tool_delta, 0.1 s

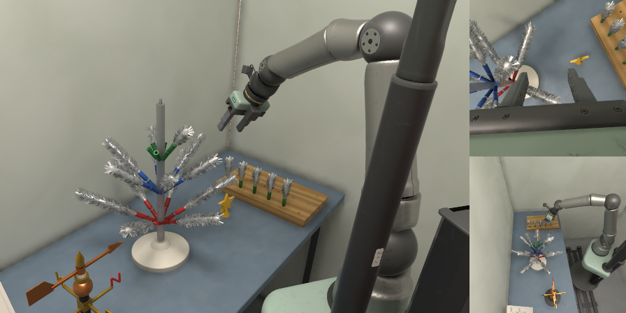R 26 447 1085, -43 85 30, 81 21 55, 58. Base. Camera 787, 4 45 89, 100 -8 0

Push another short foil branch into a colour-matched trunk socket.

R499550519499495491500
